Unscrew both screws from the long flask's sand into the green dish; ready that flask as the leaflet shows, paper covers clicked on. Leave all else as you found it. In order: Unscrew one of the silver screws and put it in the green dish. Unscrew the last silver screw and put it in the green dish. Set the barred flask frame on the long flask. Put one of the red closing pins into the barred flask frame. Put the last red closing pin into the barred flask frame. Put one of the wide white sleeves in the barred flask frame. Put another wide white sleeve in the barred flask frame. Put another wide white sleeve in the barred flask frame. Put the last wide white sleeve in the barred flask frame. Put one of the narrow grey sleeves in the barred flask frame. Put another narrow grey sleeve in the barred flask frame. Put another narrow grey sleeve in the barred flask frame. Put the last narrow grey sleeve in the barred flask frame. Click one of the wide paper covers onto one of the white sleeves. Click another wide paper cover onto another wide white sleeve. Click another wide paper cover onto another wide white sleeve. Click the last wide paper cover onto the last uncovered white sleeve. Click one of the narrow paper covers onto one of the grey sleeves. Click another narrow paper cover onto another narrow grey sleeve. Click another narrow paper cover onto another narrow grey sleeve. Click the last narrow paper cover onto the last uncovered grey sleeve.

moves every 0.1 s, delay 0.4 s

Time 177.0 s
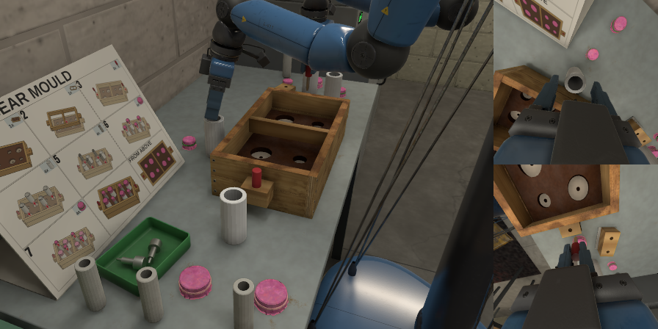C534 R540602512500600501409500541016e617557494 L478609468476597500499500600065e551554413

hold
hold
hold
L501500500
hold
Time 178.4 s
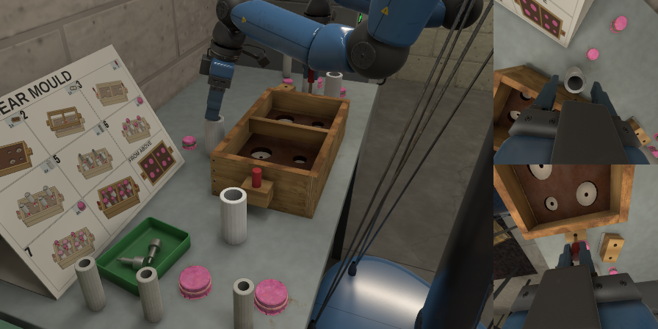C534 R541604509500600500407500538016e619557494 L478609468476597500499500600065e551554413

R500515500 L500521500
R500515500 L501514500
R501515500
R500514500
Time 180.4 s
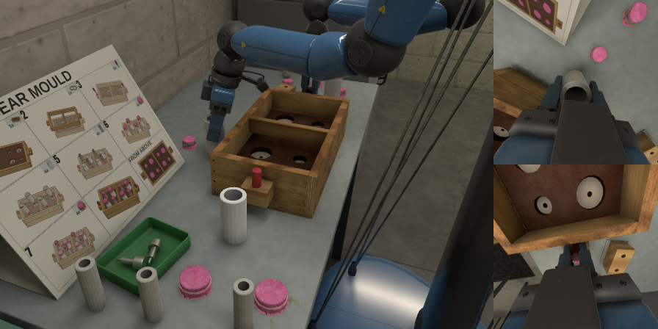C534 R541618509499600500407499537018e620557494 L478624468476597500498500600050e550553414

L500499500
R503493502500502499500 L500490500500501500500
R506484505500504499500 L501479500500502500500
R514482515500509500500 L503465501500503500500
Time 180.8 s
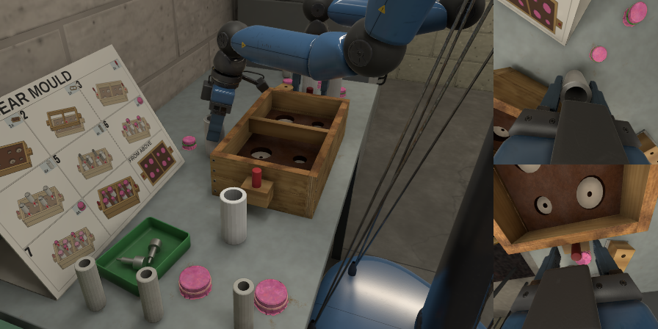C534 R541618509499600500407499537065e620557494 L478624468476597500498500600050e549553415

R522486527500515500500 L506454501500505500500
R527491534500518500500 L512449501500506500500
R528494536500519500500 L519450501499507500500
R528496535500519500500 L529460497499509500500
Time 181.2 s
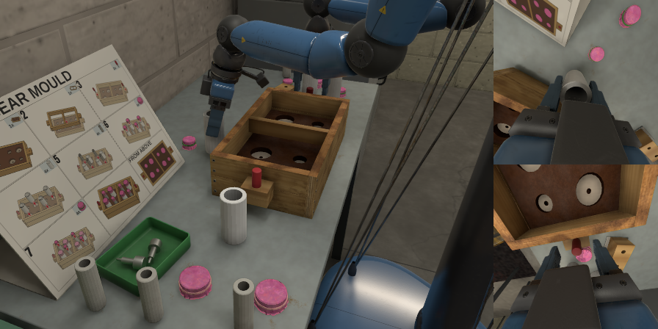C534 R542615510500600500408500540065e621556494 L478619468476597500500500600050e550554414

R527498534500518500500 L538473491500511499500
R522498528501514499500 L541491481500512499500
R516498519501510499500 L539508472500512500500
R508499510 L530524469500511500500
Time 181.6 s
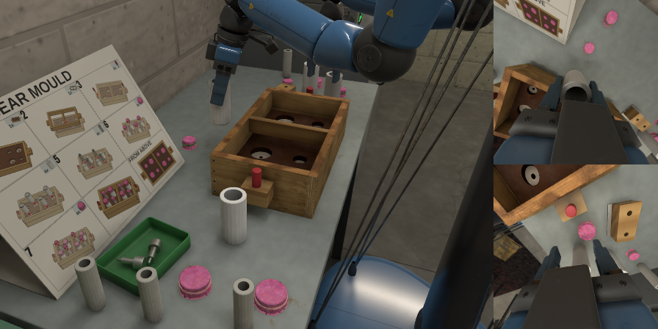C534 R553610524500600499422500562065e625556488 L483598469476597502509500600050e553555412

R503500503501502500500 L520534472500510500500
L511533482500507500500
L504527492
L501516498500501500500
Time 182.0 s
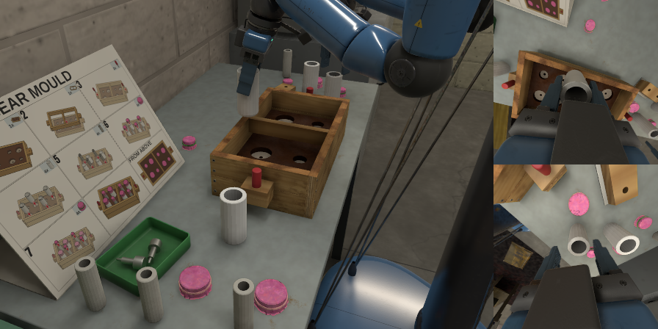C534 R563609536500600499437500578065e623555484 L500593461477597506526500597050e566557400

hold
hold
hold
hold
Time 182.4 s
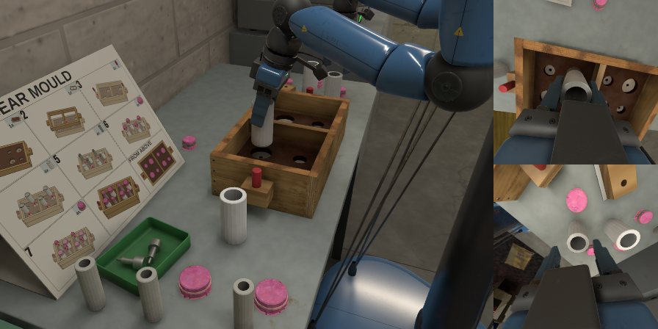C534 R564609537499600500438500579065e623555483 L506607452477597509536500593050e575557390

hold
L499499500
hold
L499499500
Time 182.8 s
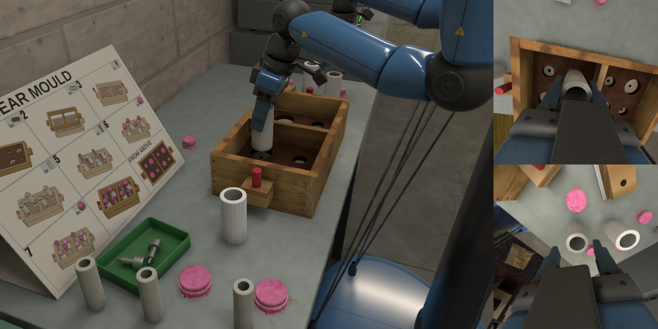C534 R564609537500600500438500579065e623555483 L506608453477597509537500593050e575557390

hold
hold
R499510501 L500502500
R497522502 L500505500
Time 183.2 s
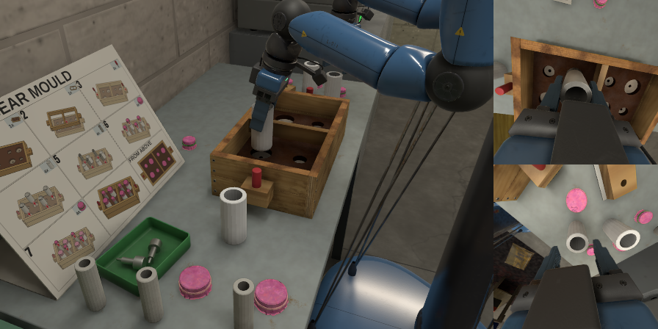C534 R564609537500600500438500579065e623555483 L506608452477597509537500593050e575557390

R497530502 L500509500499500499500
R499534501 L500513500
R500530500 L500514501
R500522500500499500500 L501512500
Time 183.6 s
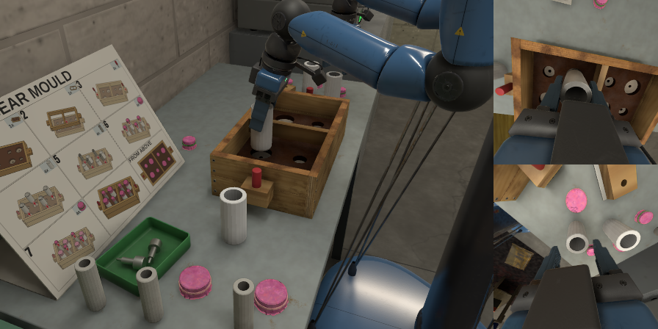C534 R564611537500600500438500579065e623555484 L506608452477597509537500593050e575557390

R500511499 L501507499
R500503499500500500500
hold
hold
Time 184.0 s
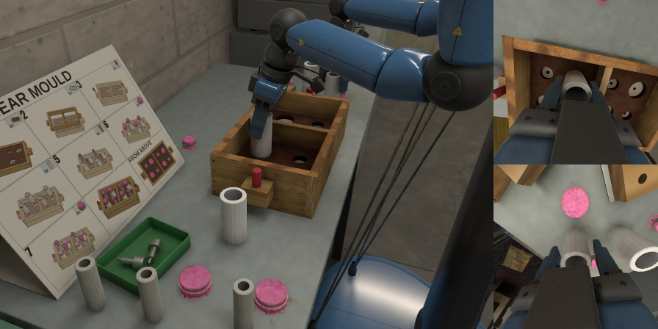C534 R563625538500600500438500579065e622556485 L506614453478597508537500593050e574557391

hold
hold
L500500500500500500500
hold
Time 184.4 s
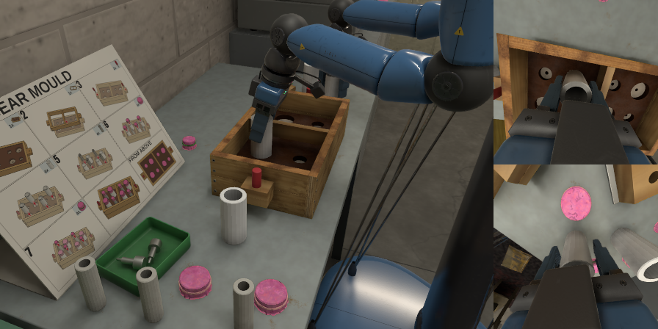C534 R563628538500600500438500578065e622556485 L506615453478597509537500593050e575557390

hold
hold
R500500500500500500480 L500500500500500500515
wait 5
R500496500 L500496500
R500487500 L500486500
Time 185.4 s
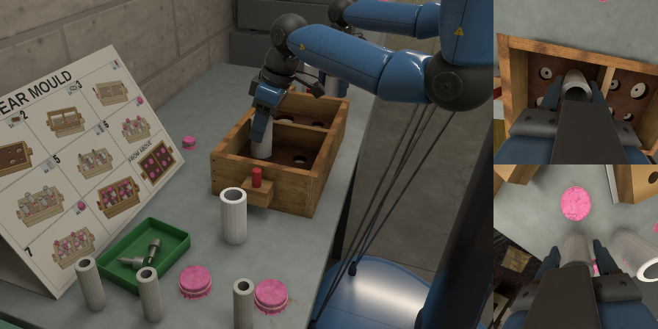C534 R563628538500600500438500578064e622556485 L506615453478597509537500593050e575557390

R500475498500501500497 L500474498500499499500
R498463493500502500500 L499461495500497498500
R495457487500503500500 L497457488500495497500
R492458479500503500500 L494463475499494496500
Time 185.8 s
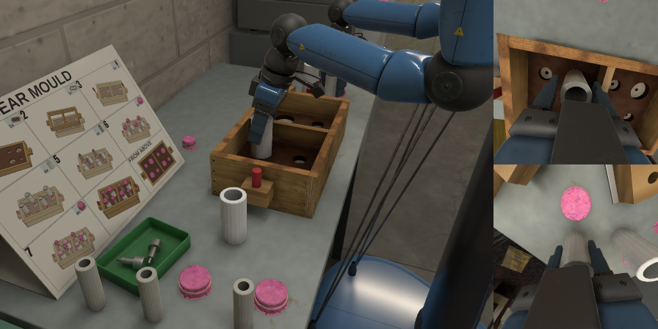C534 R563628538500600500438500578047e622556485 L506615453478597509537500593065e575557390

R489464470499504500500 L491476463499493495500
R486471463499504500500 L489496455499492494500
R484479458500504500500 L489512451499491494500
R483486455500505500500 L488518451499491495500
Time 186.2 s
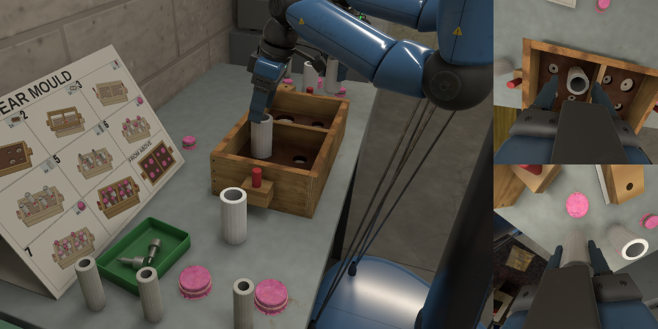C534 R562613535500600500440500580047e624555484 L505599450480598508533499594065e574557391

R483492454499505500500 L488519451498491495500
R482497453499504500500 L488518451498492495500
R482500453499504500500 L488518451498492495500
R482503452499505500500 L488518452498491496500
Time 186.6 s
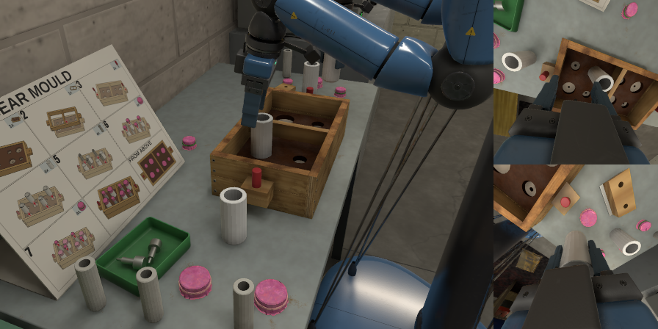C534 R556599519500600501445499583047e629555488 L501596431488599506521497598065e577557392

R482506452499505500500 L489516457497492496500
R482510453499505500500 L492512467498494497500
R483515456499504500500 L495508479499496498500
R485522461499504501500 L498504491
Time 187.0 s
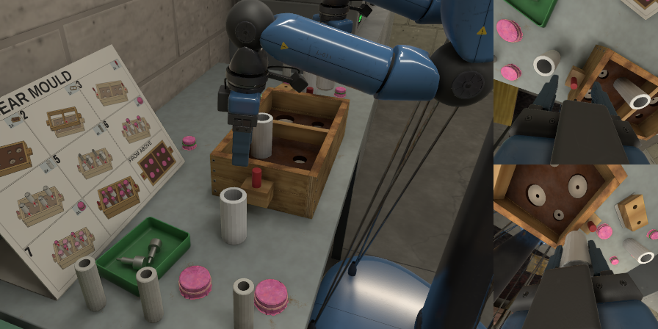C534 R548597498500600501451500587047e626556496 L495604410495600503508498600065e576557395

R489527470499504501500 L500501498499500500500
R494525484
R498518494
R499508498
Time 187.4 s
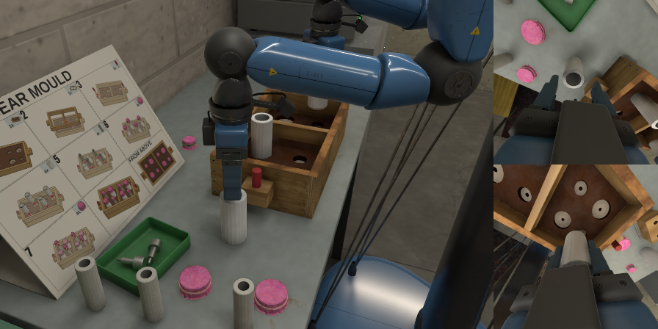C534 R541602478500600500457500590047e617557498 L492609395500600501499499600065e571557396

R499502499500500500500
hold
R500500500
L500504500
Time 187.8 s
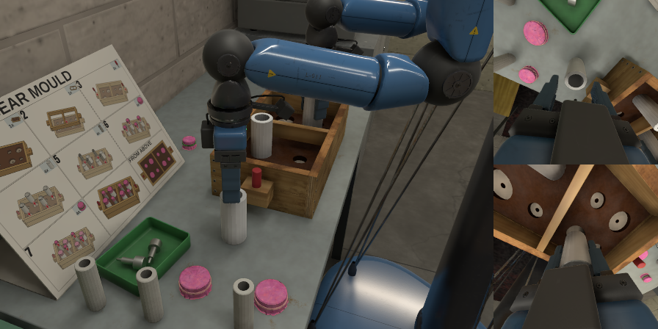C534 R538612470500600500460500592047e613557497 L491609395500600500499500600065e571557396

R500502501 L501514500
R500506501 L501524500
R500511500 L501532500
R500513500 L500533500
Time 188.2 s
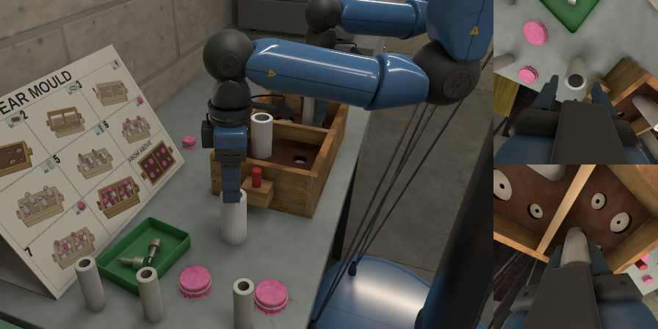C534 R537612469500600500460500592047e612557497 L491609395500600500499500600065e571557396

R500513500 L500528500
R500511500 L500519500
L501509500
R501502500
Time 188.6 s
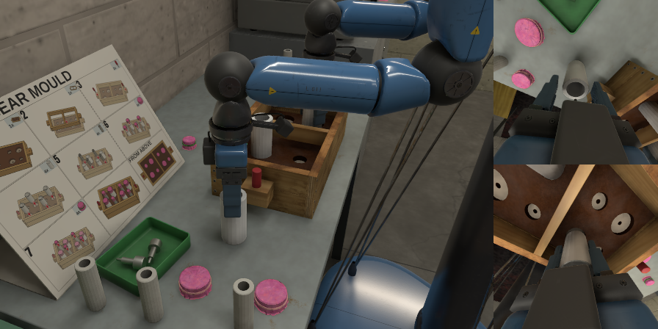C534 R537615470500600500460500592047e612557497 L492619395500600500499500600065e571557396

L500500500
hold
R500500500
hold
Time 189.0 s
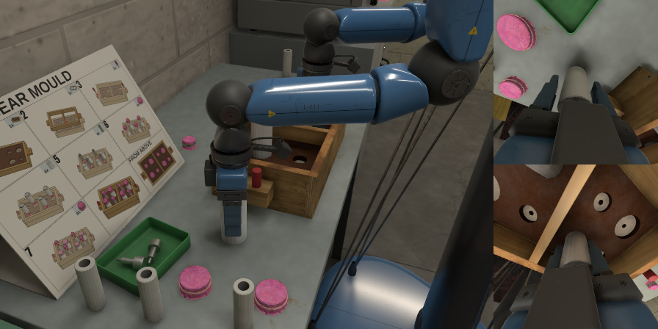C534 R537619470500600500460500592047e612557497 L492628395500600500499500600065e571557396

hold
hold
R500500500500500500518 L501499500500500500480
hold
L500500500
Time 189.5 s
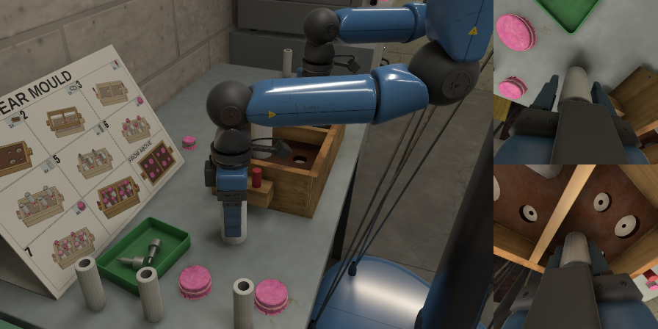C534 R537619470500600500460500592047e612557497 L492628395500600500499500600065e571557396

hold
hold
hold
R500497500 L500498500500499500497
R501489500500501500500 L500488500
